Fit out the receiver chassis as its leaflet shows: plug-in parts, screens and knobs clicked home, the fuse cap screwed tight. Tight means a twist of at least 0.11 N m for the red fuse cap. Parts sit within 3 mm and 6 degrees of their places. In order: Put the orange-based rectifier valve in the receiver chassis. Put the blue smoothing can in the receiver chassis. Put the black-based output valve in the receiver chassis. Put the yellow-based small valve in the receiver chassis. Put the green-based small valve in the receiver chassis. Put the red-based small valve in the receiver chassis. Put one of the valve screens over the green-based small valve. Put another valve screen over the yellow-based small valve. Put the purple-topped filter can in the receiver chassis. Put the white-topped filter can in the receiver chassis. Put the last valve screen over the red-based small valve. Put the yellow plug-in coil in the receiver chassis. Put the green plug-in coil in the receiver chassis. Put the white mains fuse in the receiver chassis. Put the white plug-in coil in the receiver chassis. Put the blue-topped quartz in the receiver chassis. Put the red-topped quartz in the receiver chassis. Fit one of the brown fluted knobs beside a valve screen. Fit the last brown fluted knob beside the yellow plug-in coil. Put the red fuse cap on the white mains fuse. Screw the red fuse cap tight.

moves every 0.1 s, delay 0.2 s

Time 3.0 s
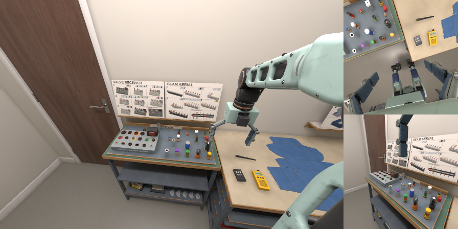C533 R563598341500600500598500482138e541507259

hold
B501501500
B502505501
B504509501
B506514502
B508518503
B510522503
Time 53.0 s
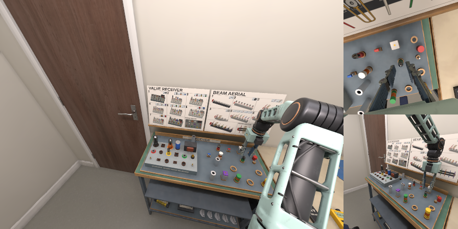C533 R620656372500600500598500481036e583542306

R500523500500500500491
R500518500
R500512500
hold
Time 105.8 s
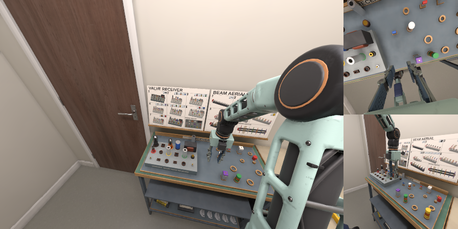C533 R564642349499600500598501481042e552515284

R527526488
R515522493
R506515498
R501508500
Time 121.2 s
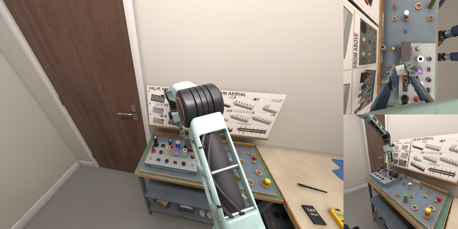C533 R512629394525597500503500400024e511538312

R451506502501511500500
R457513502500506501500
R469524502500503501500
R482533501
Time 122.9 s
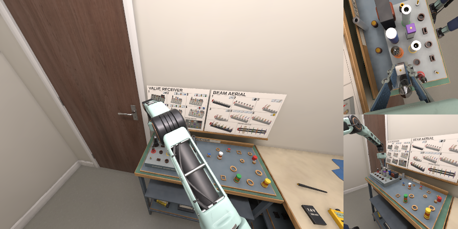C533 R484651396524597496481500402024e497558320

R500504500
R500504499
R500504500
R501502501
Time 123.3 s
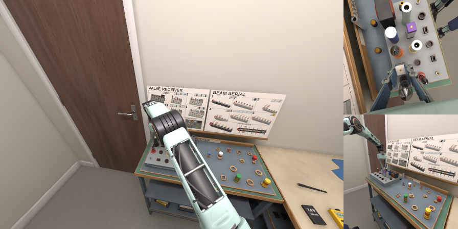C533 R484653396524597496481500402024e497559321

R500502501
R500503501
R499504501
R499506501
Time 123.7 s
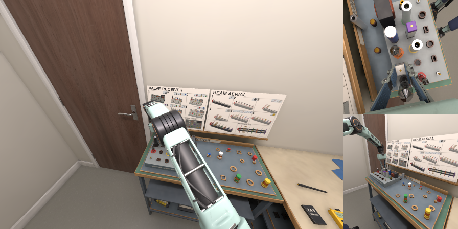C533 R484653396524597495481500402024e497560321

R499511500
R500516500
R500517500
hold
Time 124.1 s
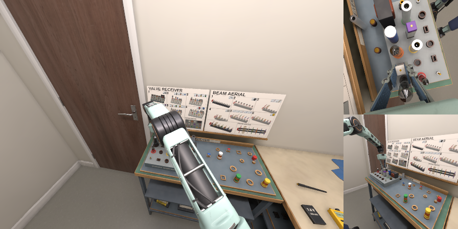C533 R484654397524597496481501402024e496560322

hold
R499518501
R499520501
R499521501
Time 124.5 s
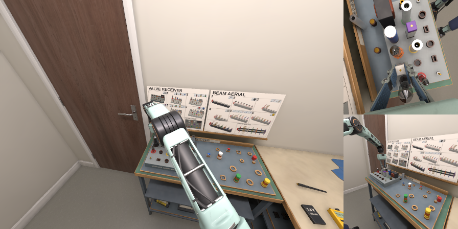C533 R484654397524597496481500402024e496561322

hold
R499522501
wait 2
R500511500
R500501500
R500499500
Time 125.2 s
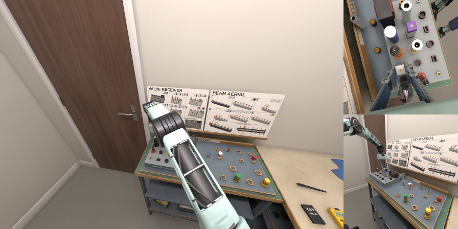C533 R484654397524597496481500402024e496561322

hold
hold
R500499500500500500510
R500500500500500500509
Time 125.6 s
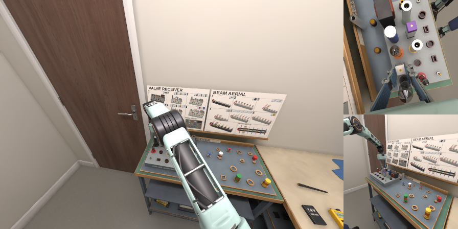C533 R484653396524597496481500402024e497559320

hold
hold
hold
hold
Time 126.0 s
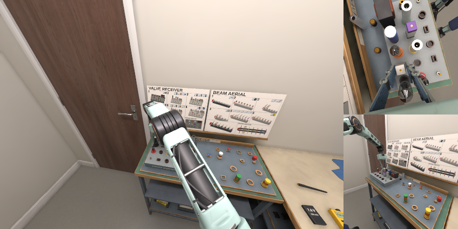C533 R484653396524597496481500402034e497559321

R500492500
R501482500
R506471500
R512466500500499500500
R521470500500494499500
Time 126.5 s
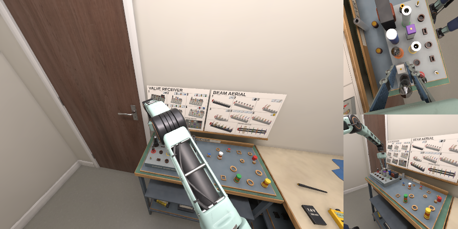C533 R485646396524597496482500402034e498556319

R527478499501488497500
R527488500502484497500
R524493500502482496510
R522496500502482496500
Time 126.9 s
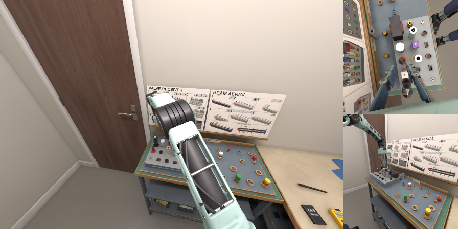C533 R494637396526596500494502400034e501548316

R521497500502482496500
R522497500502481496500
R522498501503481497500e514481488
R522499500503482497500e516482488
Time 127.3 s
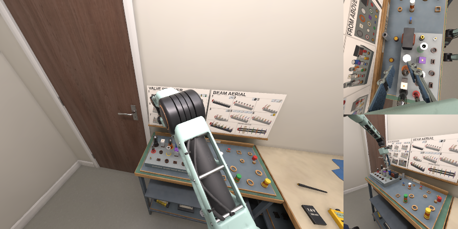C533 R504635396530595511522505402044e505539310

R522499500502482497500
R521500500502482496500
R522501501502482496500
R522501501502482496500
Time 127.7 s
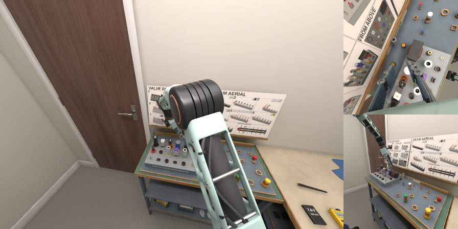C533 R514635396529592525551507414044e512529303

R522501501502482497500
R521502501502481497500
R521503501502482497500
R521505502502482497500
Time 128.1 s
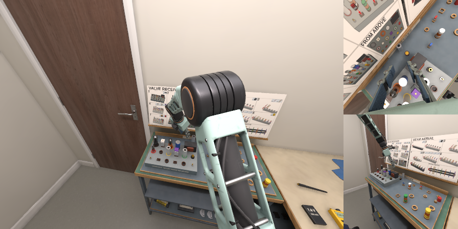C533 R524635396525590536574506433044e519524299

R521505503503482497500
R521507503503482496500
R519508504502482496500
R518512507502482497500
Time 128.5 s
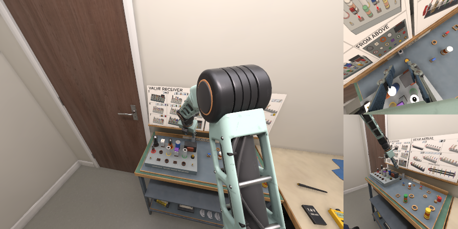C533 R533638397519587546589504455044e525522298

R517517509502483497500
R512524512501487498500
R507528514501493499500
R505525511501497499500
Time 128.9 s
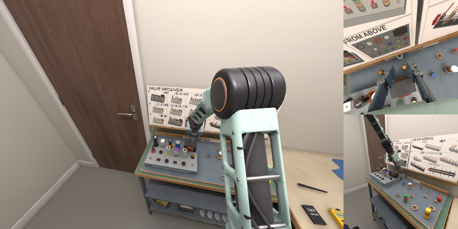C533 R539643400512585551597501477044e531523300

R501516506
R500506502
hold
hold
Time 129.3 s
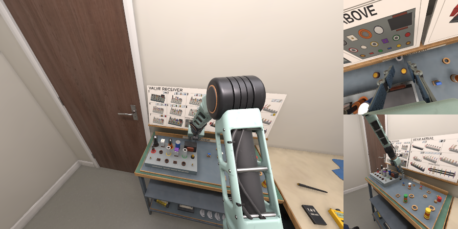C533 R541652404510585552598500482044e532529308

hold
R501506508
R503513515
R504518520
R504517520500500500491
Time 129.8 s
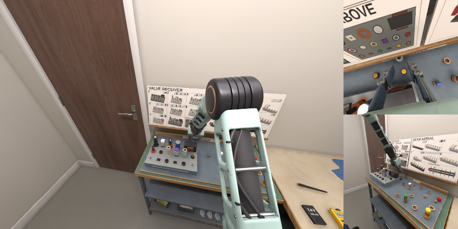C533 R541654407510585552598500481044e532532312

R503514516
R502509510
R501504505
R500501502
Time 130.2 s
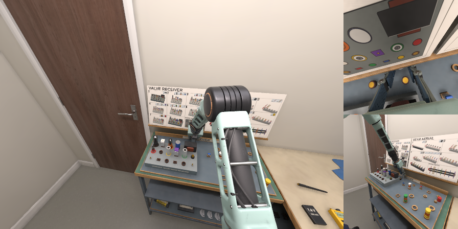C533 R543661414510585552598500481034e534538318

hold
R500500499500500500481
hold
R500500500
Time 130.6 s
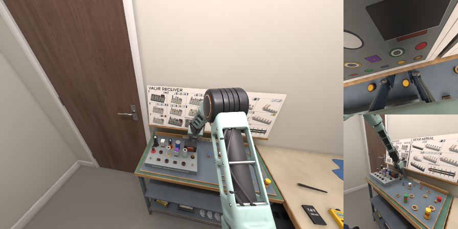C533 R543661415510585552598500481034e534539318

hold
hold
hold
hold
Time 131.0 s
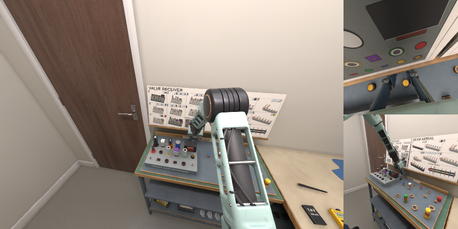C533 R543661415510585552598500481026e534539318

hold
R497494499
R493487497
R483480493
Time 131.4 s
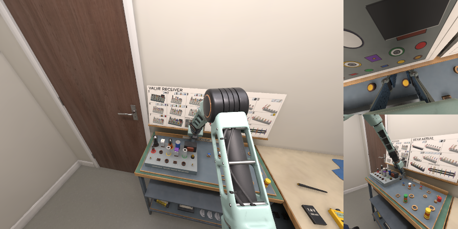C533 R542661414510585552598500481026e534538318

R474475489
R465473485500500500500
R459471482
R457471481
